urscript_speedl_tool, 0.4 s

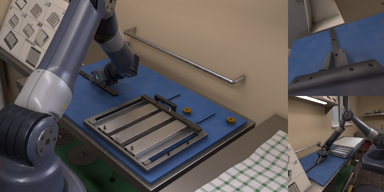R -148 659 1218, -55 57 61, 73 -1 68, 21. Base. Camera 694, 3 51 86, 100 -5 0

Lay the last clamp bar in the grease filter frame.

speedl(in_tool([0.010, 0.001, -0.011, 0.00, 0.00, 0.00]), a=5)
rq_move(237)
set_base([0.000, 0.000, 0.000])
